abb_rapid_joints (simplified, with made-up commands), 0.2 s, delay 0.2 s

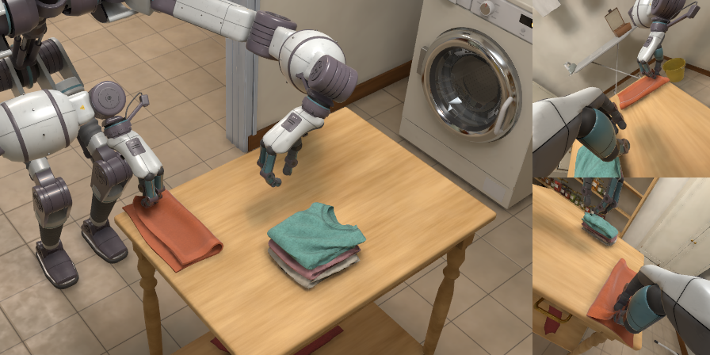R joints 117 42 -85 127 43 -89 83, 683 -55 837, 6 -1 -100, 100 0 6, 0, tips 22 48 153, 31 67 154, 7 63 152. L joints 114 32 -56 65 101 -92 -58, 886 178 939, 0 0 -100, -1 100 0, 20, tips 21 -38 153, 30 -79 154, 6 -79 154. Torso joints 283. Base. Camera 1869 -675 2073, -58 48 -66, 62 79 3
T_ROB_R: MoveAbsJ [116.7,42.4,-85.0,126.8,43.2,-89.0,82.8], v10, fine, tool0;
T_ROB_R: g_MoveTo 0.0;
T_ROB_R: Set_thumb [22.4,47.6,152.6];
T_ROB_R: Set_index [30.9,66.6,154.3];
T_ROB_R: Set_middle [6.7,62.8,152.4];
T_ROB_L: MoveAbsJ [114.1,32.3,-55.5,64.5,100.7,-91.9,-58.0], v10, fine, tool0;
T_ROB_L: g_MoveTo 20.5;
T_ROB_L: Set_thumb [21.4,-37.7,153.1];
T_ROB_L: Set_index [29.9,-78.5,154.1];
T_ROB_L: Set_middle [5.9,-78.6,154.4];
Set_torso [282.6];
Set_base [0.0,0.0,0.0];

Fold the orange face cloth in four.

T_ROB_R: MoveAbsJ [116.1,42.7,-85.3,127.2,42.2,-88.4,83.4], v20, fine, tool0;
T_ROB_R: Set_thumb [26.2,83.1,135.9];
T_ROB_R: Set_index [28.4,41.8,142.3];
T_ROB_R: Set_middle [6.6,53.7,148.3];
T_ROB_L: g_MoveTo 20.7;
T_ROB_L: Set_thumb [21.4,-37.6,153.7];
T_ROB_L: Set_middle [6.0,-78.4,154.3];
Set_base [0.1,0.1,0.0];
